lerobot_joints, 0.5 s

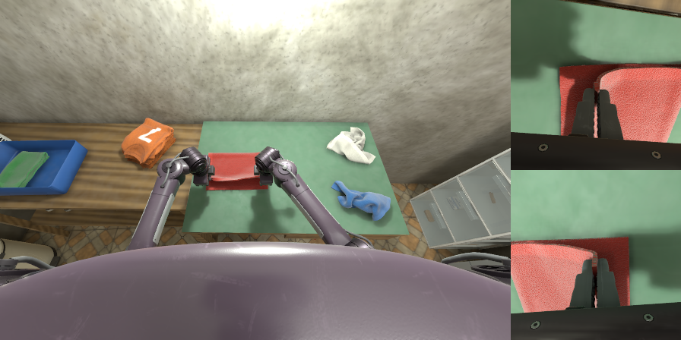R joints 12 3 -31 81 -11 -78 -48, 497 -39 63, 21 0 -98, -98 -1 -21, 3. L joints 4 11 -7 88 -39 -75 -43, 496 200 63, 21 0 -98, 98 1 21, 3. Torso joints 845. Base. Head 0 60. Camera 121 1 779, 50 0 -87, 0 -100 0
{"right_j1.pos": 11.5, "right_j2.pos": 3.2, "right_j3.pos": -31.4, "right_j4.pos": 80.9, "right_j5.pos": -11.5, "right_j6.pos": -78.0, "right_j7.pos": -47.9, "right_grip.pos": 2, "left_j1.pos": 4.2, "left_j2.pos": 10.7, "left_j3.pos": -6.8, "left_j4.pos": 87.6, "left_j5.pos": -38.7, "left_j6.pos": -74.8, "left_j7.pos": -43.1, "left_grip.pos": 3, "t1.pos": 845.4, "forward.pos": 0.0, "left.pos": 0.0, "turn_left.pos": 0.0, "pan.pos": -0.1, "tilt.pos": 60.1}

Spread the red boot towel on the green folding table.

{"right_j1.pos": 12.9, "right_j2.pos": -0.1, "right_j3.pos": -28.4, "right_j4.pos": 73.6, "right_j5.pos": -13.3, "right_j6.pos": -78.5, "right_j7.pos": -49.3, "right_grip.pos": 0, "left_j1.pos": 6.9, "left_j2.pos": 8.8, "left_j3.pos": -5.9, "left_j4.pos": 80.4, "left_j5.pos": -39.9, "left_j6.pos": -76.3, "left_j7.pos": -44.3, "left_grip.pos": 0, "t1.pos": 845.4, "forward.pos": 0.0, "left.pos": 0.1, "turn_left.pos": 0.0, "pan.pos": 0.0, "tilt.pos": 60.0}
